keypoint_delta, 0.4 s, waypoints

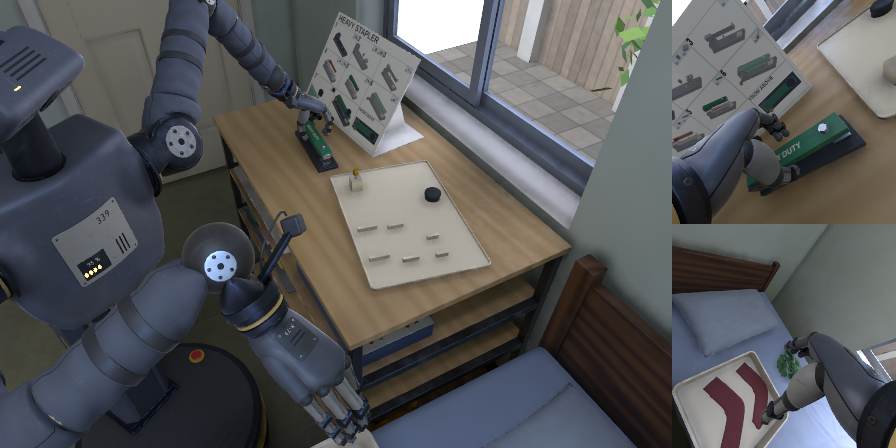R -37 570 305, 0 100 0, 84 0 -54, 96, tips 15 -12 123, 21 106 124, 4 106 125, -13 107 122, -28 104 102. L -86 818 1252, 1 100 0, -93 1 -38, 48, tips 15 -15 125, 23 -78 125, 7 -78 125, -10 -41 65, -22 -40 58. Base. Camera 880, -2 69 73, 100 3 0

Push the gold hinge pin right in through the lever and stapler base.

R500500499 L501481499495500499503500502t500500500i500500500m500500500r500501501l501501502 B500500500
